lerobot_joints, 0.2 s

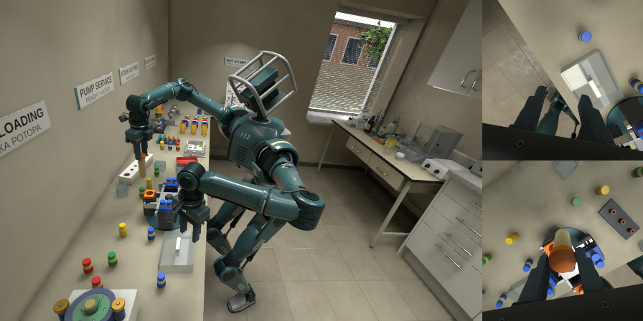R joints 119 11 -112 70 -58 87 -92, 520 -49 281, 0 -2 -100, -59 -81 2, 33. L joints 116 71 -108 109 -79 94 -113, 407 350 214, -1 0 -100, 49 -87 0, 44. Torso joints 356. Base. Camera 534 849 762, -41 -78 -48, -91 39 14
{"right_j1.pos": 119.4, "right_j2.pos": 11.1, "right_j3.pos": -112.2, "right_j4.pos": 69.7, "right_j5.pos": -58.0, "right_j6.pos": 87.5, "right_j7.pos": -92.3, "right_grip.pos": 30, "left_j1.pos": 116.3, "left_j2.pos": 71.0, "left_j3.pos": -107.9, "left_j4.pos": 109.2, "left_j5.pos": -79.3, "left_j6.pos": 94.2, "left_j7.pos": -113.3, "left_grip.pos": 40, "t1.pos": 355.9, "forward.pos": 0.0, "left.pos": 0.0, "turn_left.pos": 0.0}

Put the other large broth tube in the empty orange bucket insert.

{"right_j1.pos": 119.1, "right_j2.pos": 6.7, "right_j3.pos": -110.9, "right_j4.pos": 68.8, "right_j5.pos": -57.1, "right_j6.pos": 86.7, "right_j7.pos": -86.6, "right_grip.pos": 27, "left_j1.pos": 116.3, "left_j2.pos": 71.0, "left_j3.pos": -107.9, "left_j4.pos": 109.2, "left_j5.pos": -79.3, "left_j6.pos": 94.2, "left_j7.pos": -113.2, "left_grip.pos": 40, "t1.pos": 355.9, "forward.pos": 0.1, "left.pos": 0.2, "turn_left.pos": 0.0}
